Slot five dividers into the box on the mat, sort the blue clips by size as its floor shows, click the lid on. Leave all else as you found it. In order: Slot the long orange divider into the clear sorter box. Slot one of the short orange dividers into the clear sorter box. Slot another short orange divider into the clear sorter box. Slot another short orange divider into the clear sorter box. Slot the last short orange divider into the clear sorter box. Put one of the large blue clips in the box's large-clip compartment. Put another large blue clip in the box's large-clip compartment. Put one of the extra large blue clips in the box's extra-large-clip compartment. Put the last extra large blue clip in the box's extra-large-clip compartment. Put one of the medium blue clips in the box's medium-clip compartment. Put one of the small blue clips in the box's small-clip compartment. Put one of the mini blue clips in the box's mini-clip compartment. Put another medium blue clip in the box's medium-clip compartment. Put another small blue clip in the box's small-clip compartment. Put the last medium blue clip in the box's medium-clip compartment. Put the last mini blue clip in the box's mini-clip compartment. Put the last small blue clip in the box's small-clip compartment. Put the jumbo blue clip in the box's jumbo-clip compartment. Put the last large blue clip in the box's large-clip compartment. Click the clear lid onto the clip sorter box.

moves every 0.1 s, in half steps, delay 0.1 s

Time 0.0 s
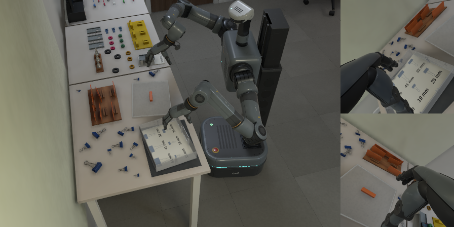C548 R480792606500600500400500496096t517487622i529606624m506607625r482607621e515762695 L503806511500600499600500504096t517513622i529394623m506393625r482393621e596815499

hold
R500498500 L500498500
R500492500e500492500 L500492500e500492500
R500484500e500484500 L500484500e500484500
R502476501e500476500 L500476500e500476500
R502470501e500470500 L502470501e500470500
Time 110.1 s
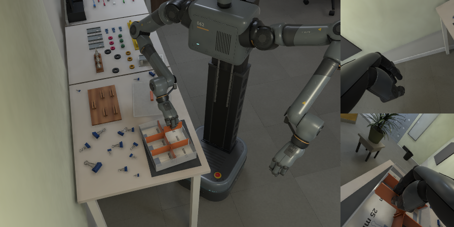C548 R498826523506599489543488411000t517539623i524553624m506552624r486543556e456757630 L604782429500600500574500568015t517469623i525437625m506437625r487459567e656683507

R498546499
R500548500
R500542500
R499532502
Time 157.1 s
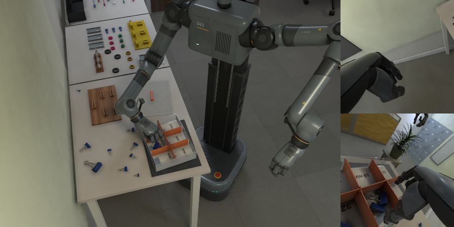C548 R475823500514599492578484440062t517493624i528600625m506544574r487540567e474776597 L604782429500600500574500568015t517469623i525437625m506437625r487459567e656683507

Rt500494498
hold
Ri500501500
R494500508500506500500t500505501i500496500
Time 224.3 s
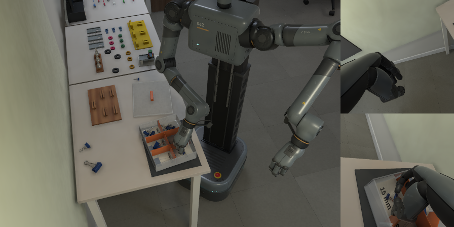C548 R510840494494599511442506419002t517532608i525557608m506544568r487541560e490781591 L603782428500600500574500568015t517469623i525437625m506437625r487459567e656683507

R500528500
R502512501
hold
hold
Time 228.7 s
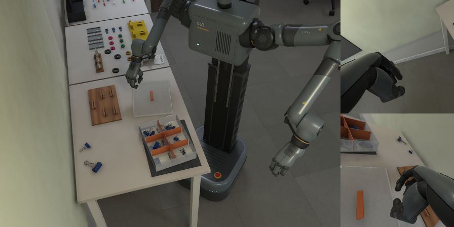C548 R448823597513599497445505416007t517530607i525563609m506544575r487540567e506730677 L604782429500600500573500568015t517469623i525437625m506437625r487459567e656683507

R493500534501498498500e543520493
R483502571500498496500e558526489
R474502605498500495500e562528484
R471504617496500494500e554538478
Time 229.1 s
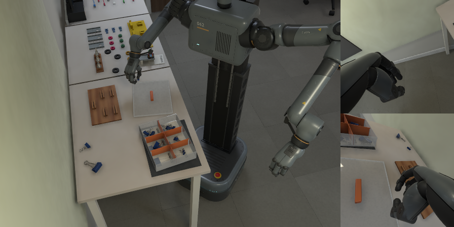C548 R445823611515599496446505416007t517530607i525563609m506544575r487540567e517735675 L604782428500600500574500568015t517469623i525437625m506437625r487459567e656683507

R472510610496498494500e538556469
R473528593496498494500e518572460
R477542571e499570458
R482542545499500497500e486546472
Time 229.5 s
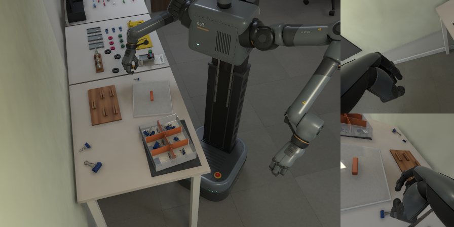C548 R439828631519598493447504415007t517530607i525563609m506544575r487540567e522749667 L604782429500600500574500568015t517469623i525437625m506437625r487459567e656683507

R488532527e483522490
R494516513e487508499
R498504504e496502500
Re498500499
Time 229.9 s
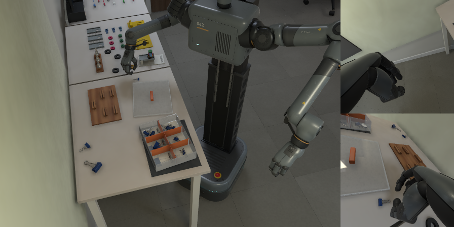C548 R437832635519598493447504415007t517530607i525563609m506544575r487540567e520751666 L603782429500600500574500568015t517469623i525437625m506437625r487459567e656683507

hold
R501504498
R500518496501498498500
R500534496
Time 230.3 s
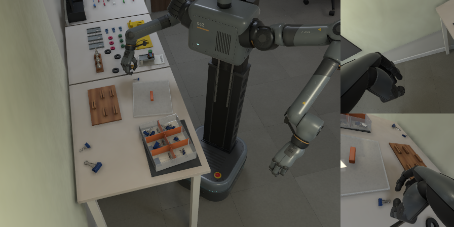C548 R437834634520598493447505415007t517530607i525563609m506544575r487540567e519752665 L604782428500600500574500568015t517469623i525437625m506437625r487459567e656683507

R500546496500500500500
R501550494
R500544496
R501536498
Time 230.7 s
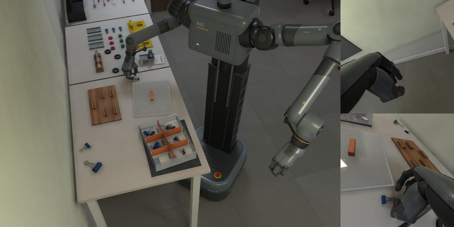C548 R437844633520598493447505415007t517530607i525563609m506544575r487540567e517756662 L604782429500600500574500568015t517469623i525437625m506437625r487459567e656683507

R500526500
R500518500
R500510500
Ri500501501
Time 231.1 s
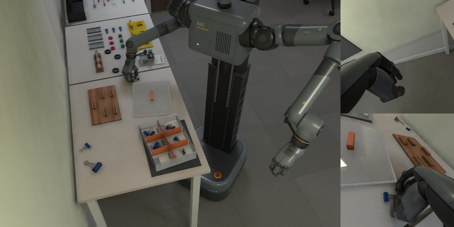C548 R437847633519598493447505415007t517530607i525562608m506544575r487540567e516758661 L604782428500600500574500568015t517469623i525437625m506437625r487459567e656683507

Rt500500501
Ri500501502
Rt500502501i500498502
Rt500504501i500497501
Ri499496501
Rt500503500i500496500
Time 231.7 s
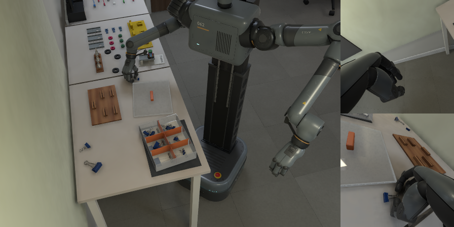C548 R437847633519598493447504415005t517531607i525561608m506544575r487540567e516758661 L604782428500600500574500568015t517469623i525437625m506437625r487459567e656683507

Rt500502500i500496500
Ri500496501
Rt500502501i500496501
Rt500503501i500497501
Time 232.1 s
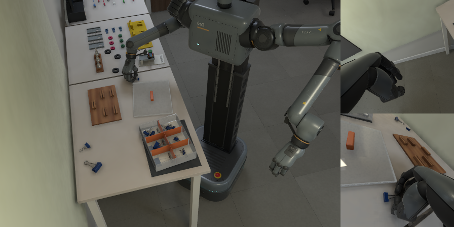C548 R437847633519598493447504415000t518535607i525556608m506544575r487540567e516758661 L604782429500600500574500568015t517469623i525437625m506437625r487459567e656683507

Ri500496501
Rt500500499i500499500
Rt500502499i500498498m500500497r500500497
Ri500498498
